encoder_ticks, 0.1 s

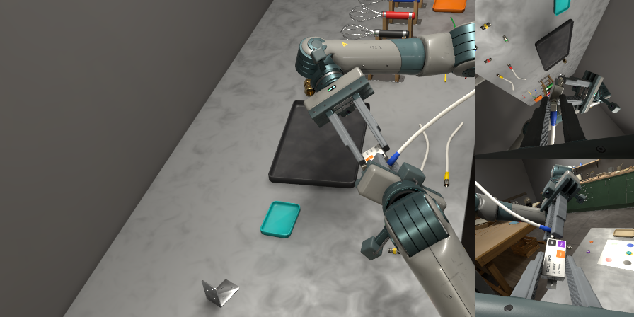R joints 72 -11 -42 37 -67 105 -56, 589 212 253, -69 67 -29, 72 56 -41, 39. L joints 21 55 3 122 -77 68 120, 548 264 274, 42 -83 -38, 84 19 51, 19. Torso joints 724. Camera 306 1067 1011, 43 -64 -64, -88 -45 -15
2872,1918,1574,2463,1281,3238,1409,39,2292,2669,2081,3439,1173,2819,3419,19,724

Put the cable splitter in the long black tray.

2872,1918,1574,2463,1281,3239,1408,29,2291,2670,2082,3438,1175,2819,3418,0,724
